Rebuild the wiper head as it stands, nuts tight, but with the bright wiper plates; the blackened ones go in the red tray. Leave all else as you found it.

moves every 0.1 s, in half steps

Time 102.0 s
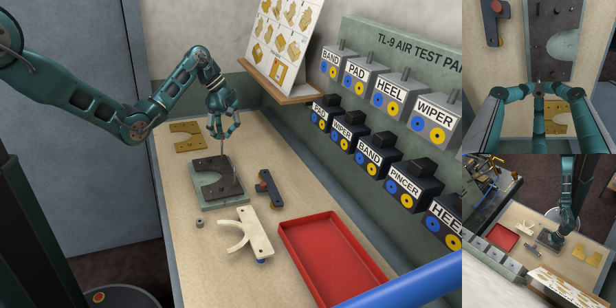C535 R494623460500600500403500524016t500483652i514508652m486508652e436594421

R490488516500506500500
R484504527500510500500
R475520538498514501500
R465536554500520500500
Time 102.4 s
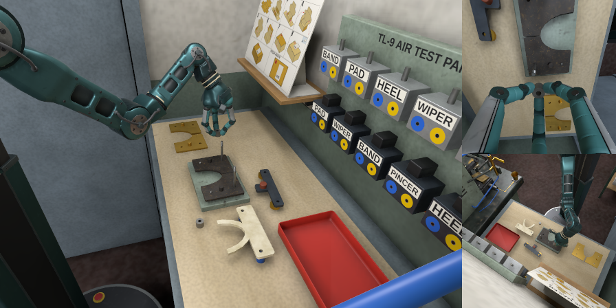C535 R489625467500600499405500532016t500483652i514508652m486508652e435592425

R459546565500522500500
R460556561500522500500
R467564553500520500500
R479576534500512500500
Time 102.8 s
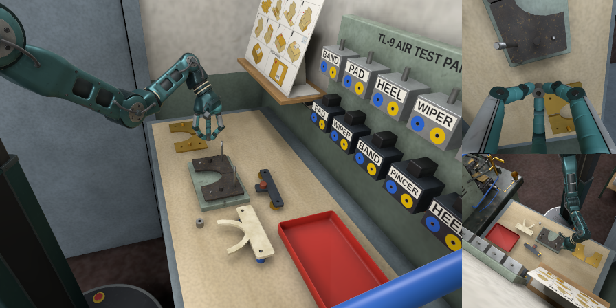C535 R481638480500600499411500546016t500483652i514508652m486508652e431588432

R489582515
R497572503502502499500
R499554498
R500536500
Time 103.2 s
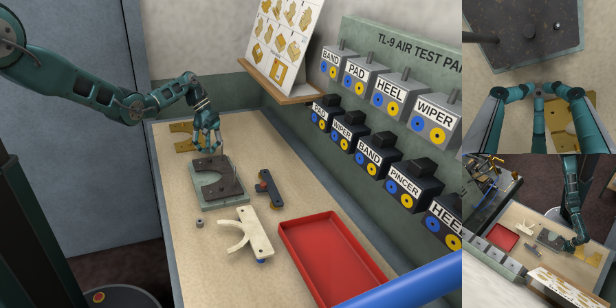C535 R480653481500600499412500548016t500483652i514508652m486508652e431588433

R500524500
R500512500
hold
hold
Rt500505498i494496497m506496497
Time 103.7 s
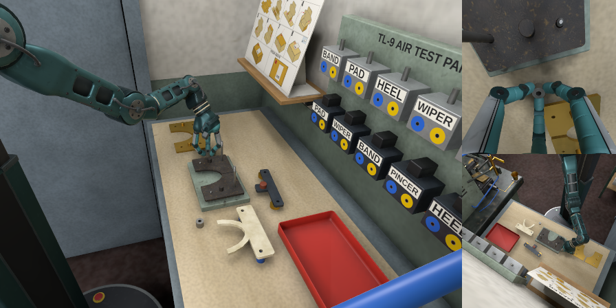C535 R480655481500600500412500548016t500483652i514508652m486508652e431587434

R500500500t500502499i498499499m502499499
R500498500t500499500i501500500m499500500
R500494500t500499500i501501500m499501500
R500480500t500498500i501501500m499501500
R502462499t500498500i502501500m498501500
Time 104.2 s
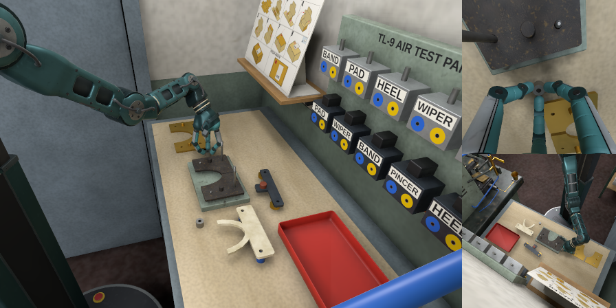C535 R480652481500600500412500548020t500481652i516509652m484509652e431588433

R500440494t500495500i505503500m495503500
R501424489t500495500i506503500m495503500
R506414476500496500500t500496500
R511414461498494501500m498501500
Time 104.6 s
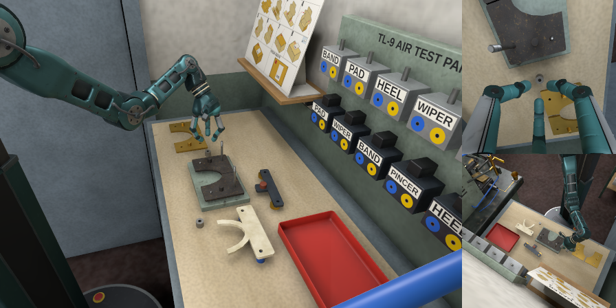C535 R481635477500600500411500546032t500475652i521512652m479512652e430590431

R514426440498492501500m499501500
R518440426500490500500
R520458413500490500500
R522472407498488501500
